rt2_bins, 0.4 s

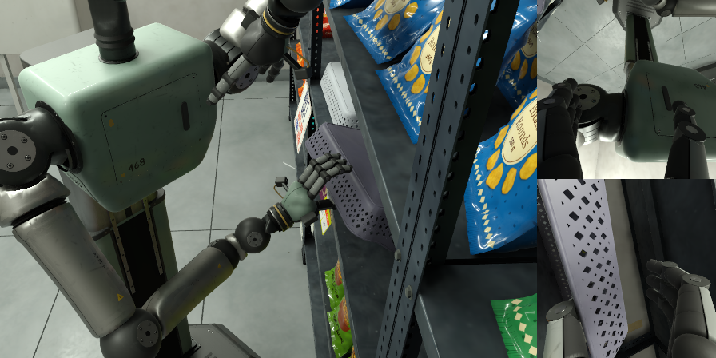R 331 314 1080, 34 86 36, -15 -33 93, 56, tips 0 -38 145, 23 36 146, 0 36 146, -23 36 146. L 186 163 1313, -54 -10 -84, 14 -99 3, 126, tips 0 76 145, 23 -74 147, 0 -74 147, -23 -74 147. Camera 821 -410 1760, -55 56 -62, 72 69 -2

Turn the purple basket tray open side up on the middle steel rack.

0 131 108 131 128 128 116 194 128 136 126 128 124 128 128 124 128 128 124 128 128 128 128 128 128 128 0 128 128 128 128 128 128 128 128 128 128 128 128
